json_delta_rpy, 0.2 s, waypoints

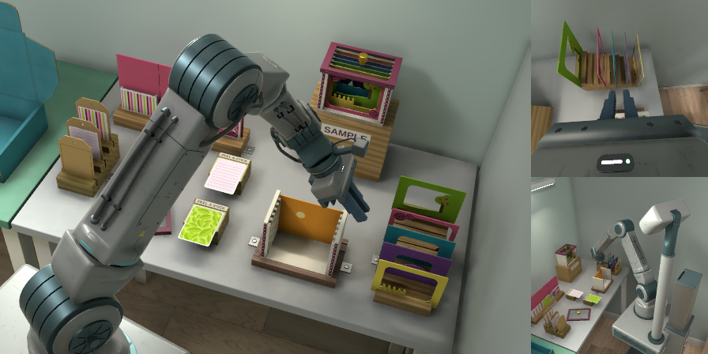R 567 -247 165, 14 -63 -77, -98 -20 -1, 13. Camera -337 -466 1158, 64 30 -71, 48 -87 7

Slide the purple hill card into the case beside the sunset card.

{"arm": {"position": {"x": -6.5, "y": -55.9, "z": -4.0}, "rotation": {"roll": 0.8, "pitch": -1.1, "yaw": 0.0}}}
